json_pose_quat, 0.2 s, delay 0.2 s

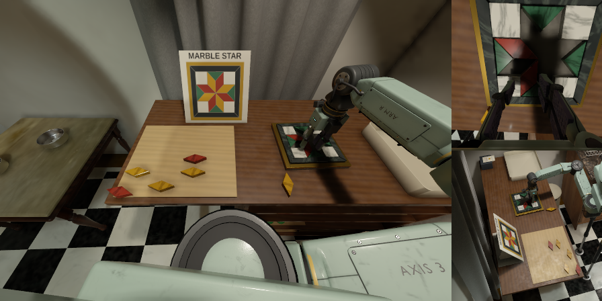R 635 -279 867, 0 0 -100, 16 -99 0, 45. Base. Camera 231 7 1303, 61 6 -79, 10 -100 0
{"arm": {"position": [0.635, -0.279, 0.867], "rotation": [0.002, 0.997, 0.080, 0.000], "gripper": 0.045}, "base": [0.000, 0.000, 0.000]}

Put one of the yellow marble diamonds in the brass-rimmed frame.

{"arm": {"position": [0.569, -0.239, 0.887], "rotation": [0.001, 0.992, 0.127, 0.000]}}
